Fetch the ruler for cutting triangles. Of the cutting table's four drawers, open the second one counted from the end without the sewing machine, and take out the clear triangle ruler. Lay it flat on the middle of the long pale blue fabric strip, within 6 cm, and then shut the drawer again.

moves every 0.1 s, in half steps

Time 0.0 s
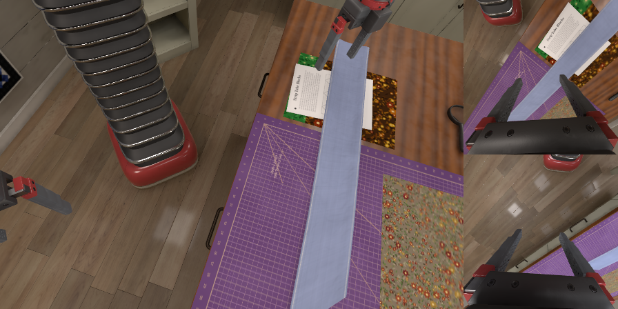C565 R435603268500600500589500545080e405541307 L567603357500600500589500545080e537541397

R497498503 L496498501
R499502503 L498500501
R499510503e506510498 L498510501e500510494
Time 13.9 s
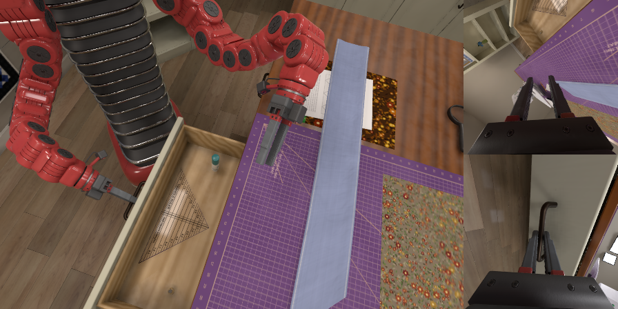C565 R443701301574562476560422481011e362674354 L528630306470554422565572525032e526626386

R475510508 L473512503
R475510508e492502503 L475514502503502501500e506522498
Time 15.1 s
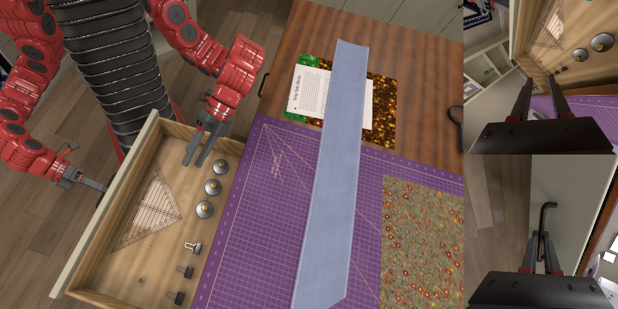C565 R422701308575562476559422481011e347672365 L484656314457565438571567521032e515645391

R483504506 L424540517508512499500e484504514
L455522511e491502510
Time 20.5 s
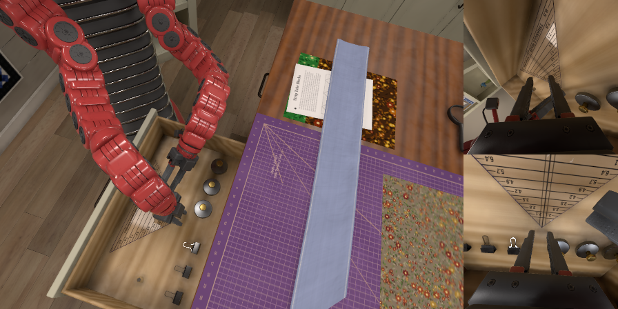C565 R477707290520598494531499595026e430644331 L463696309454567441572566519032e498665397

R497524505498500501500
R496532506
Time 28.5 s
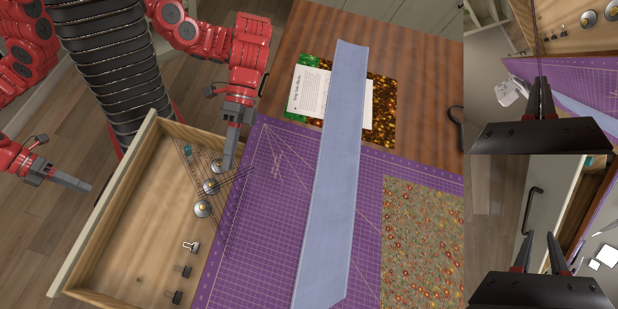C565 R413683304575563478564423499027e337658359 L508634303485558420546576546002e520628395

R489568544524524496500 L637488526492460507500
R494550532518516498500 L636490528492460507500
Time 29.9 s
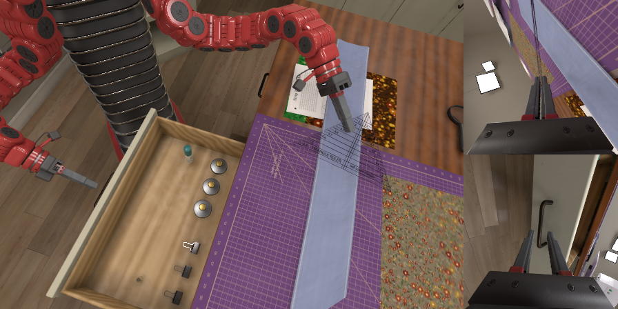C565 R412693311573564476561423480027e336662368 L589638334545548425489587549002e532634417

L537502523498486501500
hold
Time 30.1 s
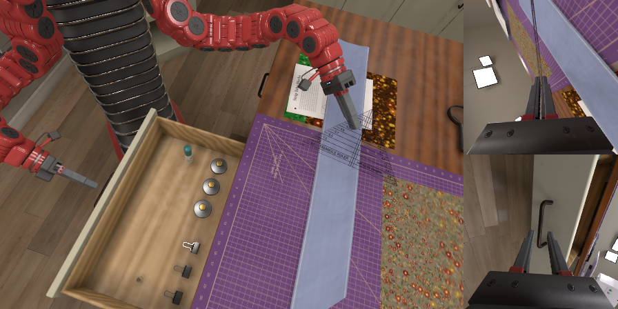C565 R412693311573564476561423480027e336662368 L594639337549547427486587547002e532634417

hold
L496496501
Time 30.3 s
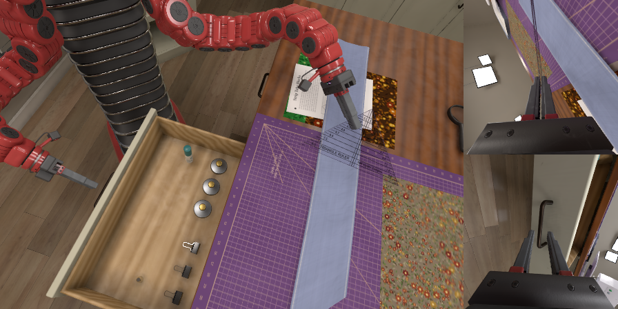C565 R412693311573564476561423480027e336662368 L594639337550548427486587547002e532634417

hold
hold
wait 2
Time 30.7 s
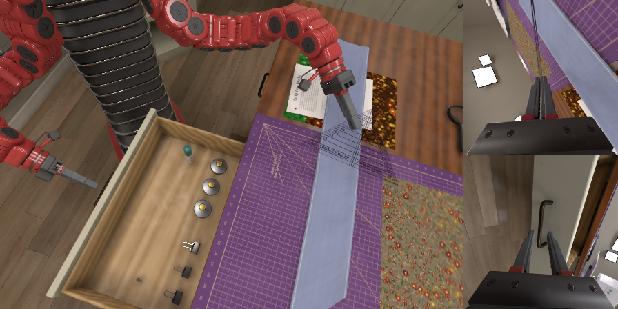C565 R412693311573564476561423480027e336662368 L594639337549548427486587547002e532634417

R501500502 L496496501
hold
hold
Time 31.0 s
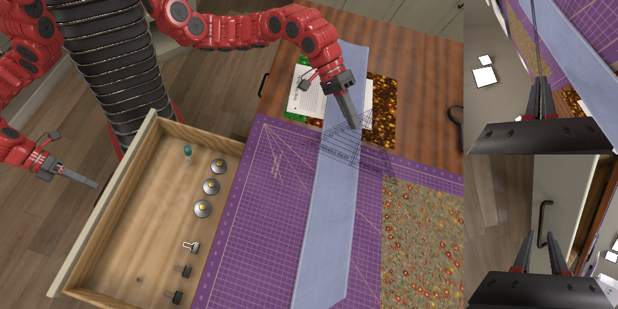C565 R412694311573564476561423480027e336662368 L594639337549548427486587547002e532634417

hold
R515514495 L499520503
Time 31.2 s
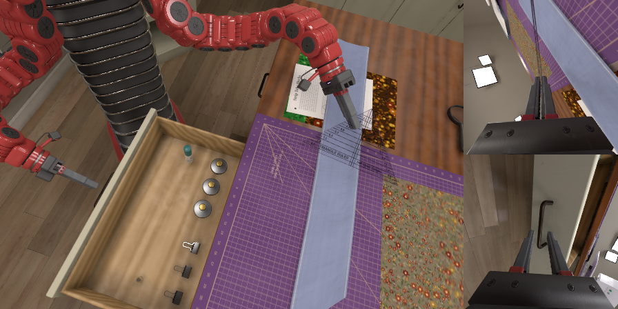C565 R412694311573564476561423480027e336662368 L594639337549548427486587547002e532634417

R534530489 L499546504
R546540487 L499568511504502501500
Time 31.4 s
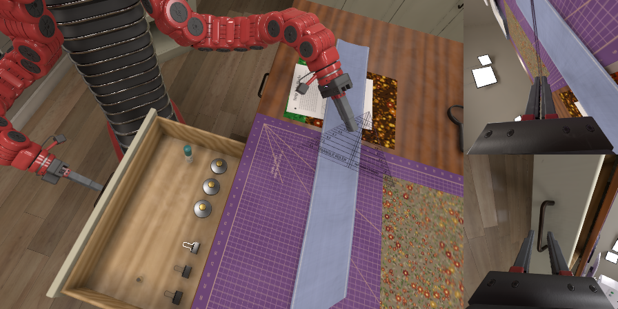C565 R416697310573564477561423480027e338663367 L594644337549548427486587547002e531636418

R542536488 L498572520511504503500
R525522492 L495572529516504505500
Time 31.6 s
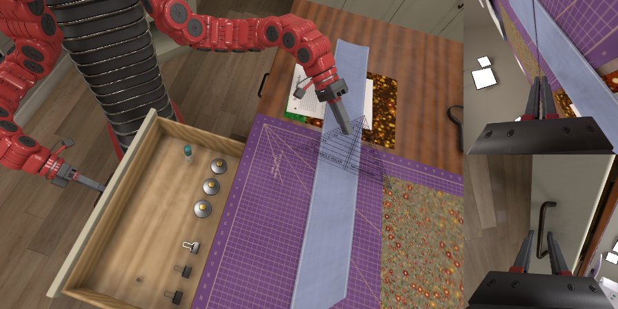C565 R420701309573564477561423480027e341665365 L594650338549549428488586549004e530640419

L495576535522504509500
R501500497 L496570533523504511500
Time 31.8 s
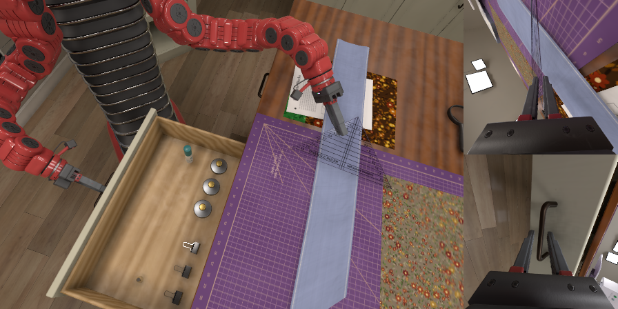C565 R420701308573564477561423480027e342665364 L593656342548553430487583554010e530642421

L499560528523504511500
L498540520
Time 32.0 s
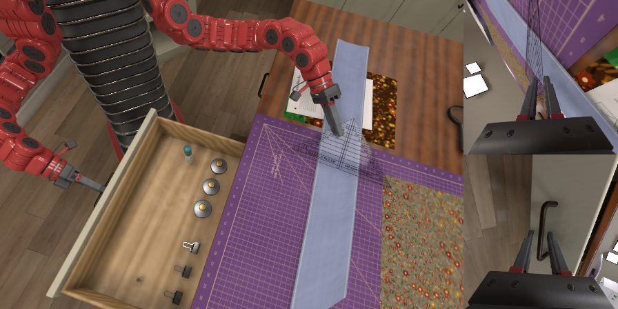C565 R420701308573564476561423480027e342665364 L593661344546557432487580558013e530643422

hold
hold
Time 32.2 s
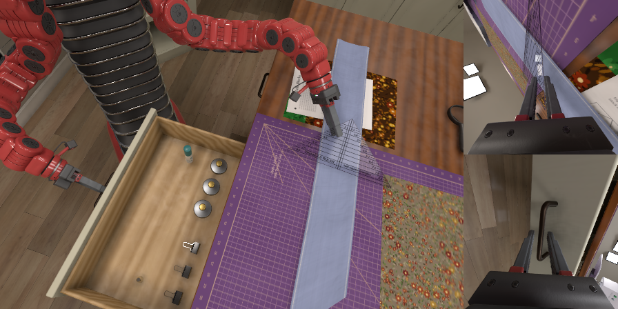C565 R420701308573564476561423480027e342665364 L593662344546558432486580559014e530644422

R498498501500500500473 L499506504506500506512
hold
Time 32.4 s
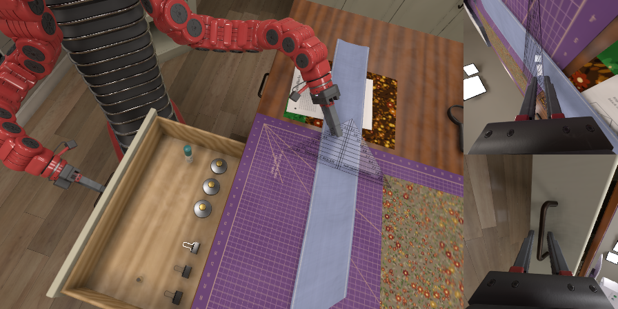C565 R420701308573564476561423480026e342665364 L593663344545558433486579559018e530644422

hold
R501496502 L499498503
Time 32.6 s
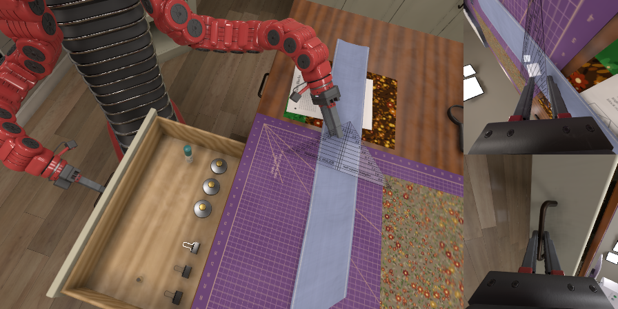C565 R420701308573564476561423480011e342665364 L593664344544560434485578561026e530643421

R499498503
hold
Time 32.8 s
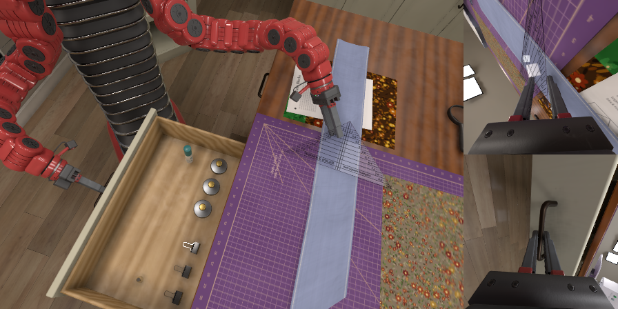C565 R420701308573564476561423480011e342665364 L593663344544561434484578561026e530643421

hold
hold
L491496511
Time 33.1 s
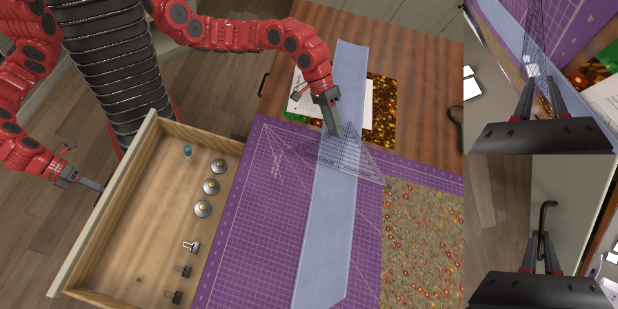C565 R420701308573564476561423480011e342665364 L593663344544561434484577561026e530643421

L484496522
L480496530
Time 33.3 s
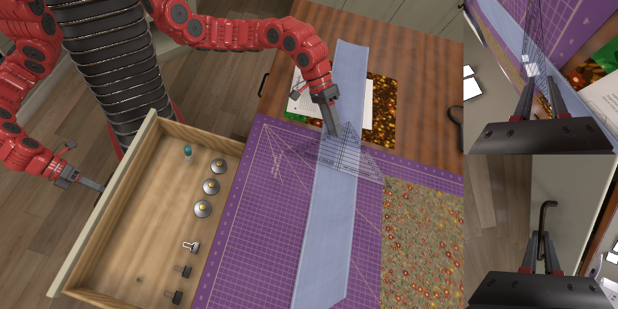C565 R420701308573564476561423480011e342665364 L592663345544561434484577561026e530643423

R503498501 L481492532
R520492496 L477474531
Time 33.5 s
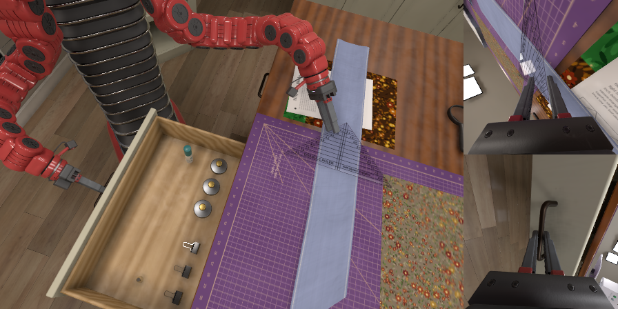C565 R420701308573564476561423480011e342665364 L590663349544561434484578561026e529643426

R540486489 L475454538501500502534
R565484480 L469428546
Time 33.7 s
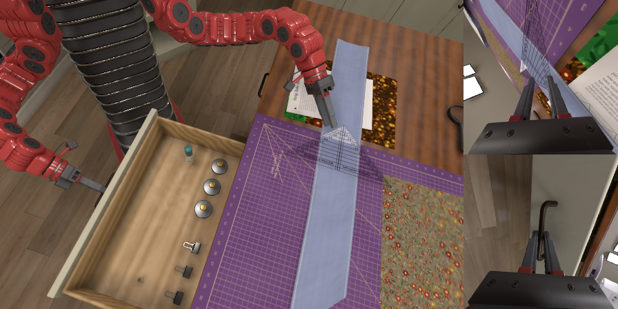C565 R421701308572565477562424480011e343665362 L588660351544561434484578561026e529641430

R578482476499500498500 L465412554
R582482475e548488448 L463404561e512448553
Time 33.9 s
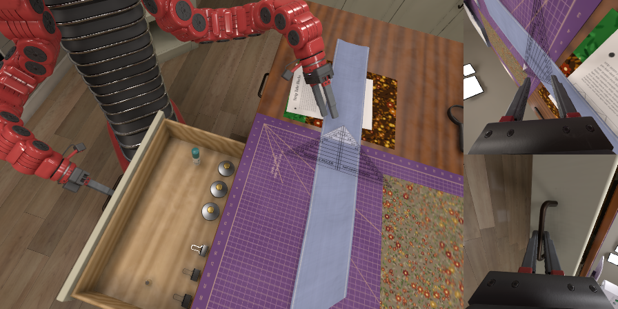C565 R427701306572565477562424480011e347665358 L586654355544561434484577561043e530636435

R580482475 L463406559
R578482476 L470420548
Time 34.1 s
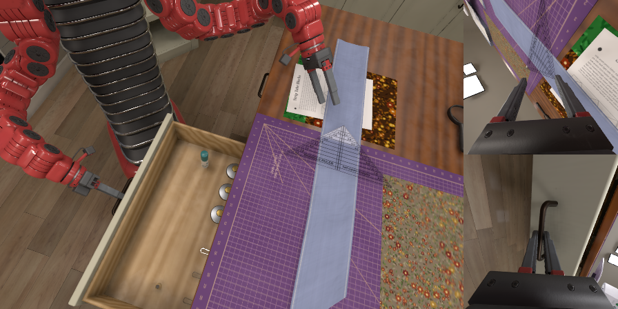C565 R436701303572566477563425480011e352664353 L581643361545561435484577561060e531632440

R576482476 L477444537
R576482476 L486466522
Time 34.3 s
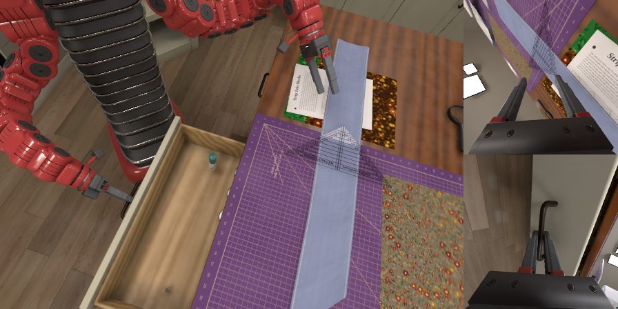C565 R441701301572566477562425480011e357664349 L580638364544561435484577561060e531628443

R578482476
R578482476
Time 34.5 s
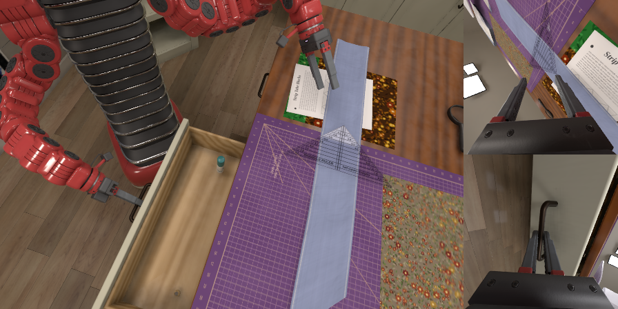C565 R449701298572566477563425480011e363664346 L578636366544561435484577562060e532627444

R578482476
R578482476
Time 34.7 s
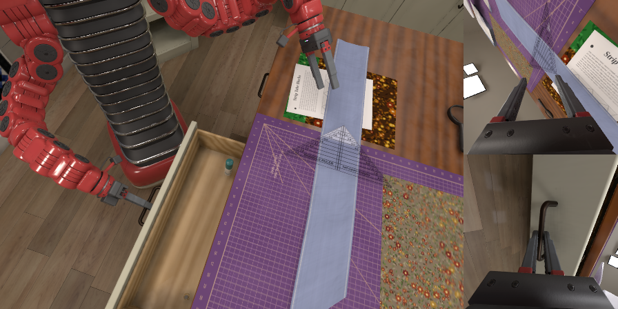C565 R456701296572566477563425480011e369665343 L578636366544562435484577562060e532627444

R578482476 L499498503
R578482476
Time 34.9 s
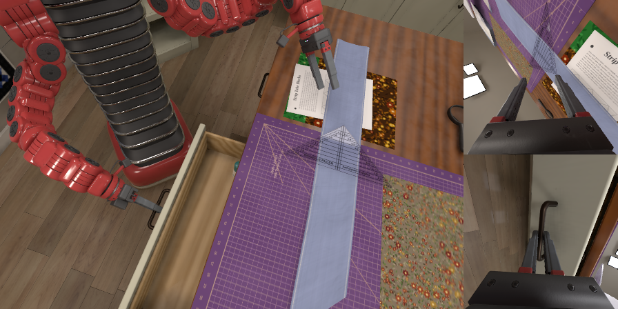C565 R463701294572566477563425480011e375665340 L578636366544562434484577562060e532627444

R578482476
R578482476
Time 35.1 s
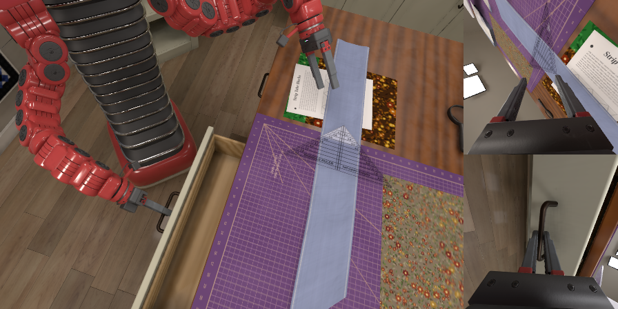C565 R470701292572566477562425480011e383665338 L578636366544562434484577562060e532627444

R574482475
R570482476
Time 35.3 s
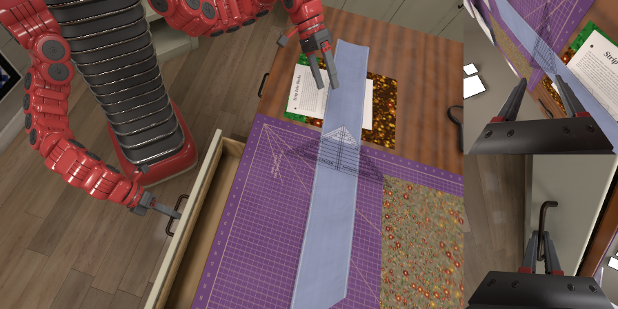C565 R477701290572566477563425480011e389665336 L579636366544562434484577562060e532627444

R568482477
R564482478
